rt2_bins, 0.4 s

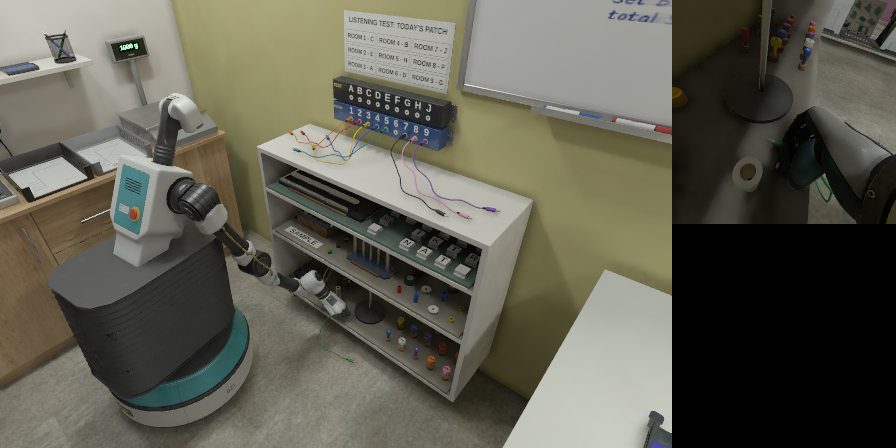R 519 -465 158, 38 -5 -92, -25 -97 -5, 0, tips 18 36 105, 19 57 107, 6 44 65, -9 40 58, -21 40 52. Base. Camera -536 -1176 1549, 67 46 -58, 55 -83 -3

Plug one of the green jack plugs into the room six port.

0 106 131 148 129 127 141 255 128 130 127 128 126 127 128 129 127 128 129 126 128 129 128 128 128 128
